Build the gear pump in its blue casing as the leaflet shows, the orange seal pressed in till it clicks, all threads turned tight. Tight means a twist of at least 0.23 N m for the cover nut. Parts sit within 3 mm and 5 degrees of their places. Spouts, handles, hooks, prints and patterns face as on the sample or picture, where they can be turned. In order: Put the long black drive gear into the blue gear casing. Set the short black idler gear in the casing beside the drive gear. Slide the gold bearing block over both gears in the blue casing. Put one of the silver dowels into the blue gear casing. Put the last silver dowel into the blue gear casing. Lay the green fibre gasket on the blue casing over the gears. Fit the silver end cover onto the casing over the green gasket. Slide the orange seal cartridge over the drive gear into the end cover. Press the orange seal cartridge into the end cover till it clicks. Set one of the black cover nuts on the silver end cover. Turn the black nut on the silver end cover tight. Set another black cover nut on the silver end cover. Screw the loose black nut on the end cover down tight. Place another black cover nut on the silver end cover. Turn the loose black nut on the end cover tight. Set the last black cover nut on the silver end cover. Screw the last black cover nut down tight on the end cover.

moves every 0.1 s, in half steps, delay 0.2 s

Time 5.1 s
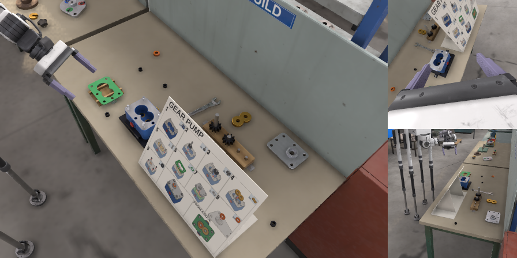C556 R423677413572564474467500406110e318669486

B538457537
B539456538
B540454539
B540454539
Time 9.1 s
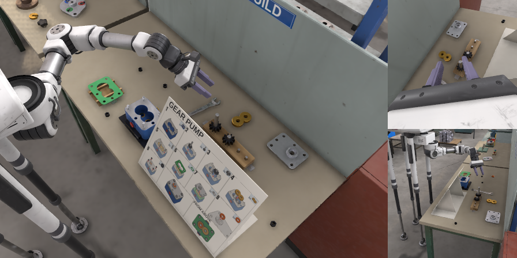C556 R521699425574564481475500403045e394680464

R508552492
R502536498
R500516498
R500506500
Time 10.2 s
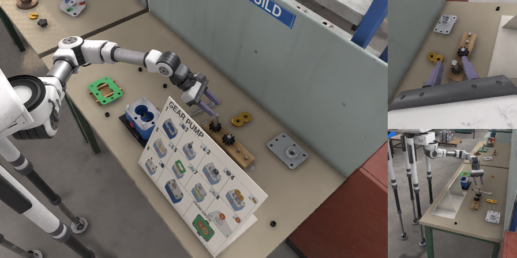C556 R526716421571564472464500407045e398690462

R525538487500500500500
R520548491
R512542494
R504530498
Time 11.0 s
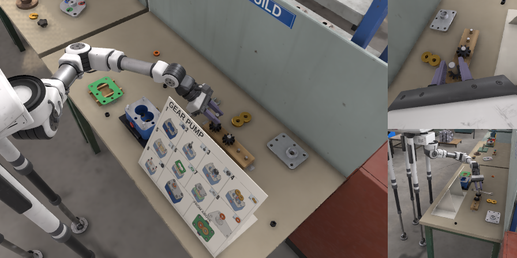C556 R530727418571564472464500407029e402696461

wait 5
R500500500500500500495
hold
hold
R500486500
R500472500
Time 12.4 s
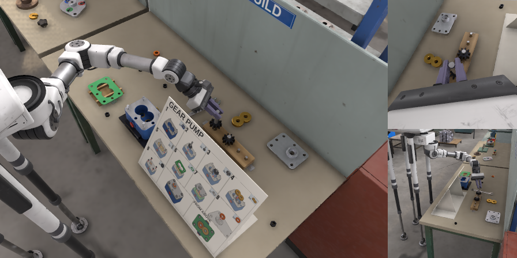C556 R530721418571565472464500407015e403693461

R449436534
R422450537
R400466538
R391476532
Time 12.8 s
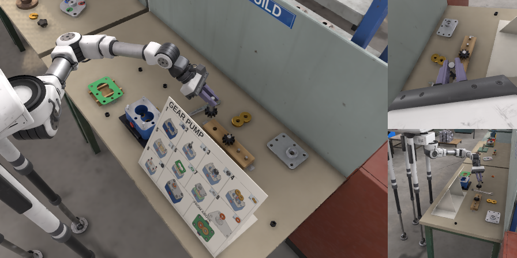C556 R523707424571565472464500407015e398687463

R387484525
R387490519
R385496515498500500500
R383498511
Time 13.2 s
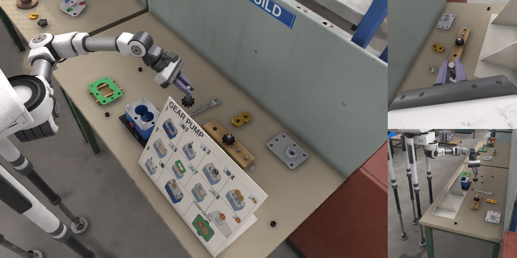C556 R501703430571564472464500407015e376687461

R384500505
R386504501
R396510498
R408516494
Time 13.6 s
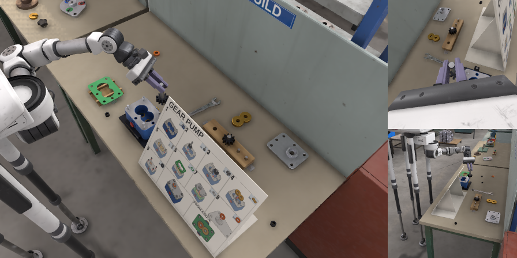C556 R480702432572564472464499407015e352692451

R436520493
R464520495
R486514497
hold
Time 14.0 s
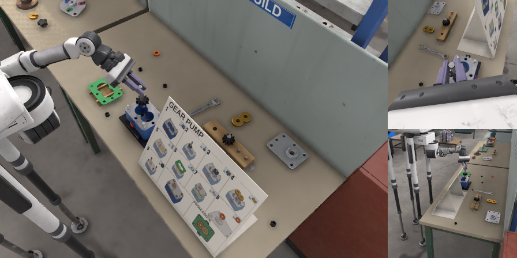C556 R461706431572564472464499407015e335698437

hold
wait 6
R498512498
R496526496502502500500
R496538496
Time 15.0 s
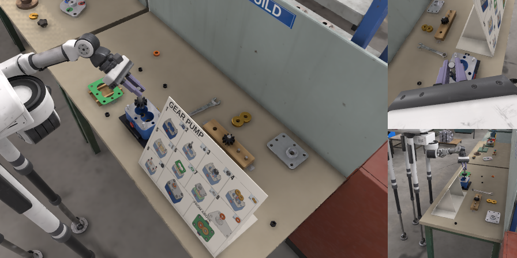C556 R460707431571564472464499407015e334700435

R498544498
R500540500
R500532502
R498530502
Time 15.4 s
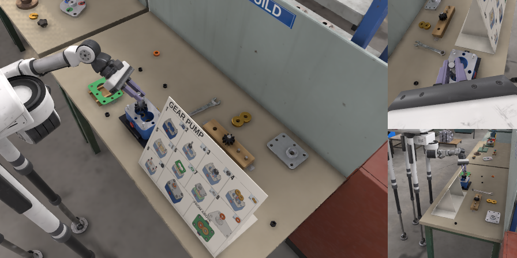C556 R459714430571564471463500407015e333704432

R500528500
R500526500
R500522500
hold
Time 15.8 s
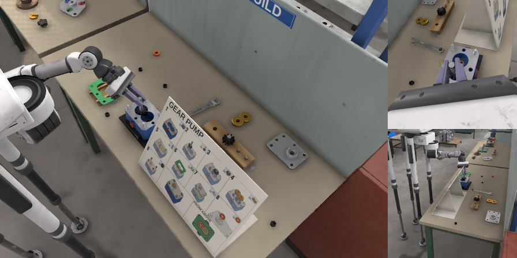C556 R459721430571564471463500407015e332707429

hold
hold
R500500500500500500530
hold
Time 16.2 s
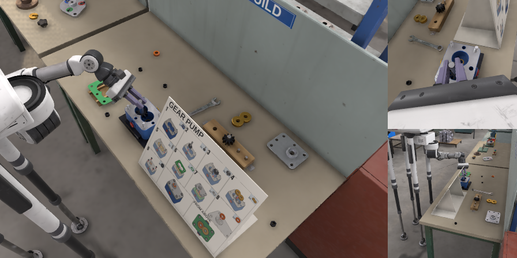C556 R459724430571565472463500407015e332708428

hold
hold
hold
hold
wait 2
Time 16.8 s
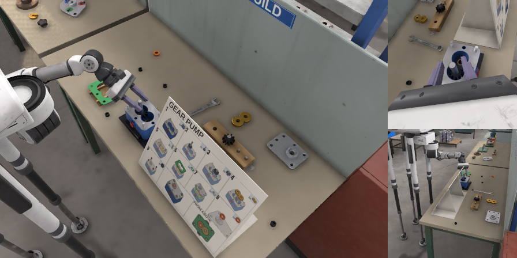C556 R459724430571565472463500407045e332708428

R500490500
R500476500
R500464500
R500460500
R502460500
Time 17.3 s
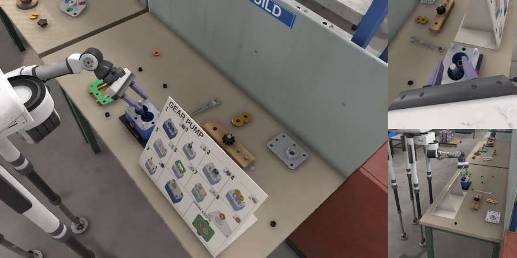C556 R459721430571565472463500407045e332707429

R506464500
R526478505502500502500
R550492508502504506500
R574502509505510514500
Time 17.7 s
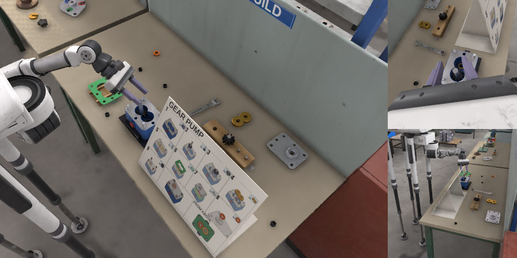C556 R460713430571565472463500407045e333703433

R588506508509514520500
R596508500513516525500e636434596
R596508494515518527500
R597510488517520529500
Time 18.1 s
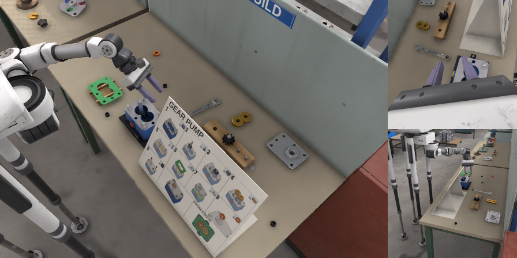C556 R476713432561573470456500410045e349694449

R595512484519518527500
R593512476519518527500
R591512470519518525500
R591512466519520525500
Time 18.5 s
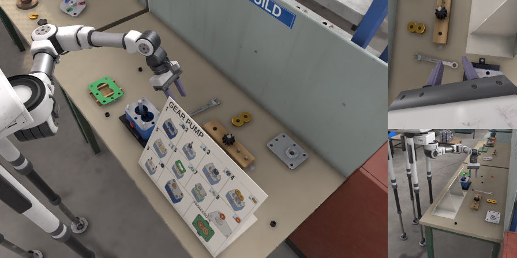C556 R496715429541587473445500417045e380679463

R588514462521520525500
R586516455521518523500
R584518451523518523500
R582520451523520521500
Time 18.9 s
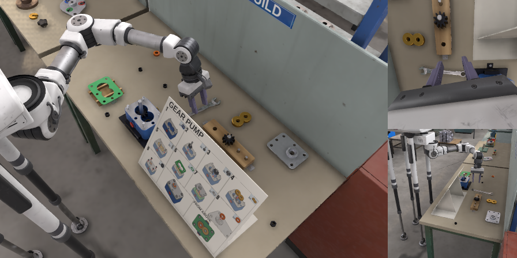C556 R514718422521596481434499425045e413668462

R578522449523520519500
R568530453519516515500
R556532458516510511500
R537532474510504506500
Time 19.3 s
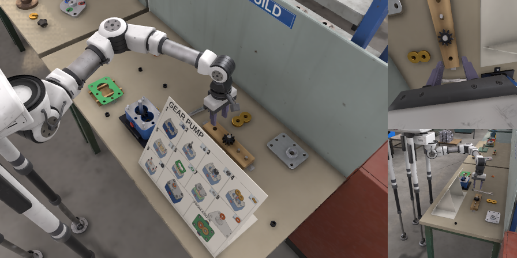C556 R531722412504600494424500435045e441662451

R519526485504502502500
R506516494
hold
hold
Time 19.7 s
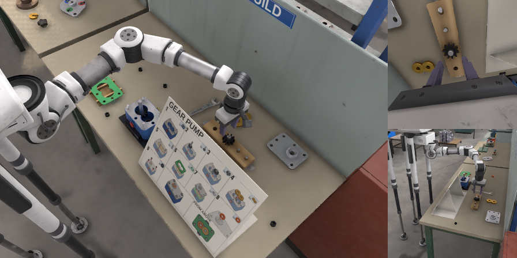C556 R537728407500600500422500437045e454663441

hold
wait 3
R506508494500500500485
R510520490
R510534488
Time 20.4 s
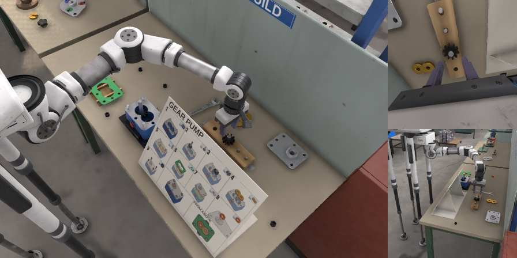C556 R537728406500600500422500437045e454664441

R508542492
R504538496
R502526500
R500512500
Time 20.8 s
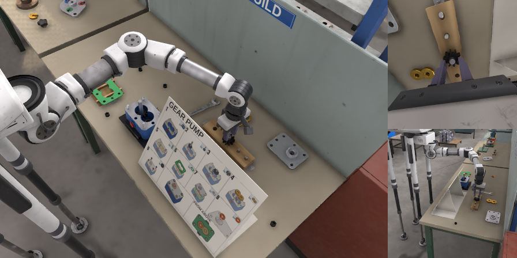C556 R539735405500600500422500437030e457667440

hold
hold
R500500500500500500481
hold
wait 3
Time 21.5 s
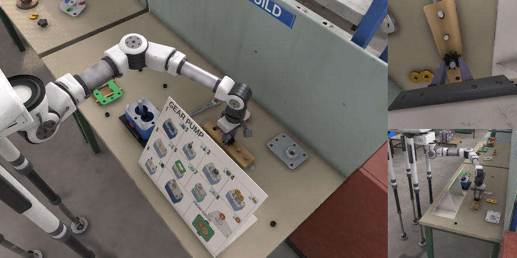C556 R539738405500600500422500437030e457669439

hold
hold
hold
R500488500500500500495
R500474500
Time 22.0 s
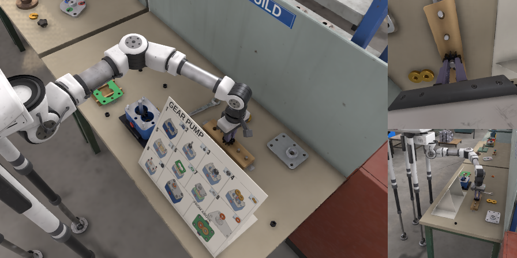C556 R539738405500600500422500437015e457669439

R500458500
R498448502
R496430512500504500500
R487418523500510500500
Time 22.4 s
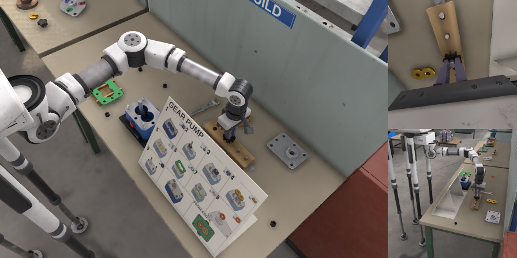C556 R539732404500600500422500437014e457667439

R474414541500514500500
R458420552500518500500
R440434560500518500500
R424448559500518500500
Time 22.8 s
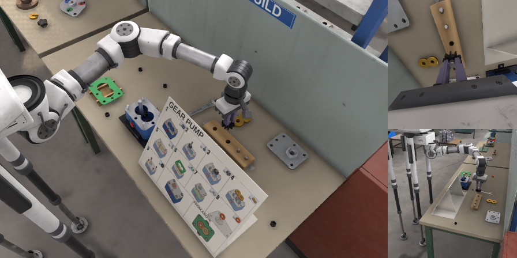C556 R536716410500600500418500443014e453659442

R410466552500518502500
R402476544500518502500e408496546
R397486534500518500500e402502544
R393492526498516500500
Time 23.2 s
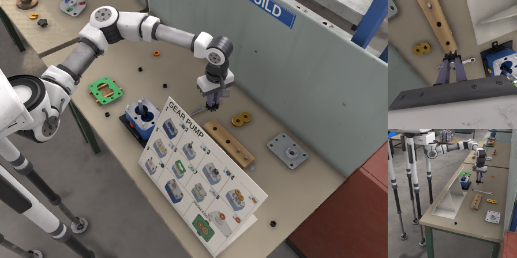C556 R520707422500600500411500455014e437653451

R391498516498512502500
R390504507
R390510501
R390514497500500500500
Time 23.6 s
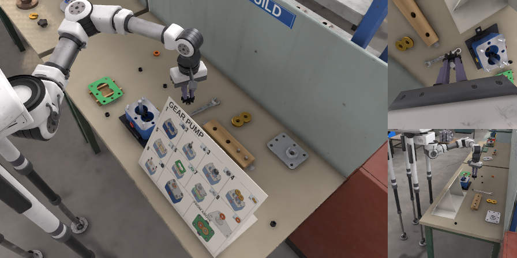C556 R498705426500600499407500464014e417653459

R390522491
R396530488
R410538486
R430544487
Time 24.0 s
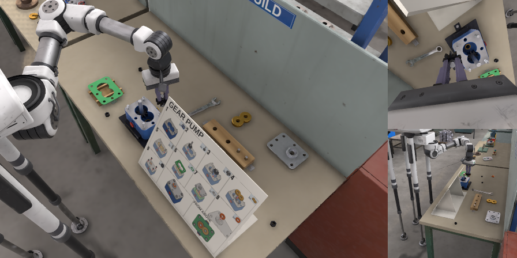C556 R475709426501600500407500464014e395655462

R456540490
R480532495
R494516498
R498506500
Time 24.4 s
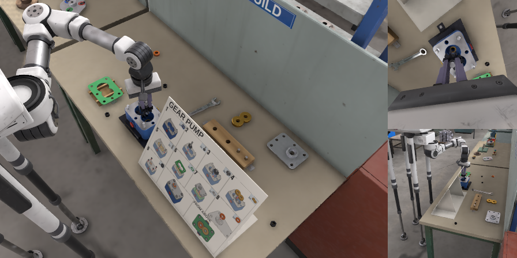C556 R463717424500600500407500464014e382659462

hold
hold
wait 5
R502512498
R504526496
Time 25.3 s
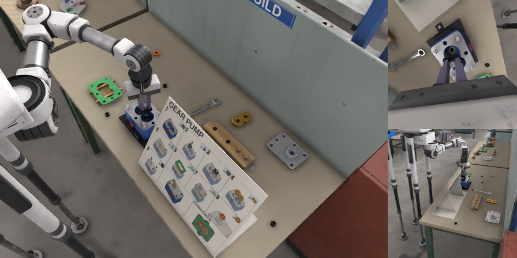C556 R463719424500600499407500464014e381660462

R504538496
R502544498502502500500
R500538500
R500528500
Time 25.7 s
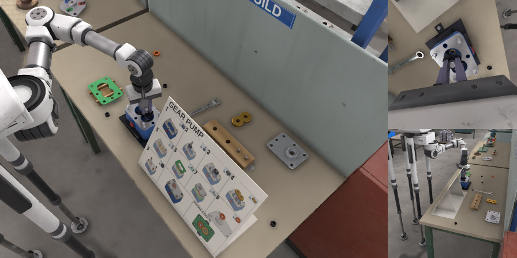C556 R463725423500600500407500464014e382662463

R500526498
R500526498
R500528498
R500522500
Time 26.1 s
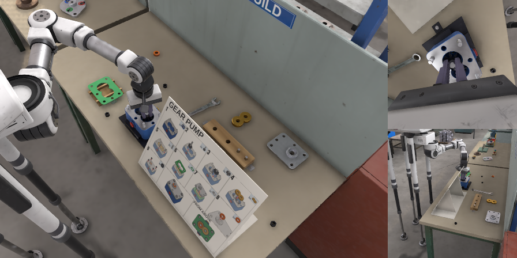C556 R463731423500600501406500465015e383665463

R500512500
hold
hold
hold
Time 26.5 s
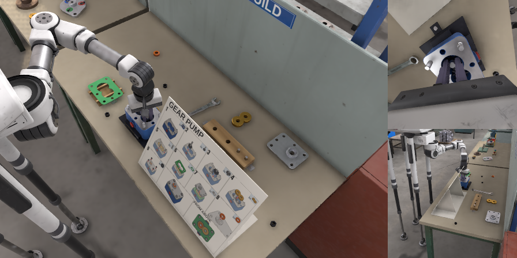C556 R463735423500600500406500465014e383667463

R500500500500498500510
R500500500500498500507
hold
R500498500
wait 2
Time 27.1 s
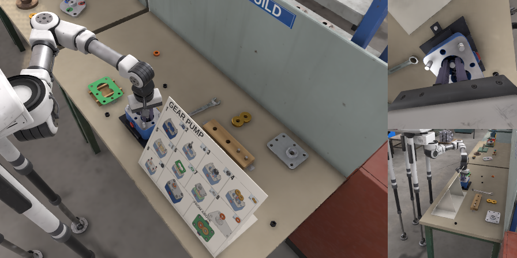C556 R463735423500600500407500464021e383668463

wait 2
R500486500
R500472500
R500454500
R500444500
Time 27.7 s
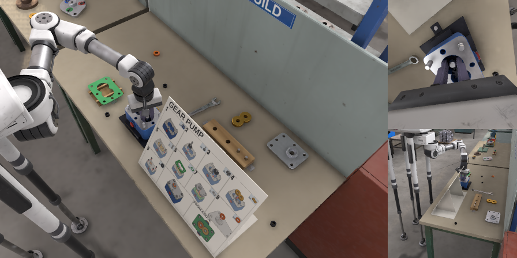C556 R463734423500600500407500464021e383667463

R500446500
R500460500
R500480500
hold
